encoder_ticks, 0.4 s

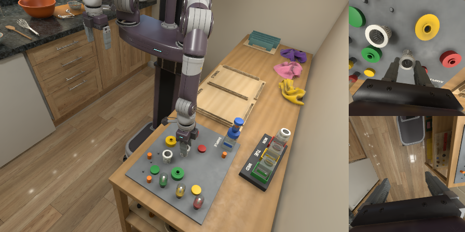R joints -13 5 6 131 0 38 13, 326 -127 1196, 0 0 -100, 0 100 0, 94. L joints 28 50 30 83 -33 15 99, 407 411 928, -1 16 -99, -100 -9 0, 40. Torso joints 882. Base. Camera 940 590 1641, -65 -31 -69, -52 85 10
1901,2103,2120,3538,2048,2479,2195,94,2368,2623,2386,2994,1674,2224,3169,40,882,0,0,2048

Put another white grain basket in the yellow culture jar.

1901,2102,2120,3539,2048,2478,2195,94,2376,2536,2352,3074,1739,2257,3094,36,882,0,0,2048
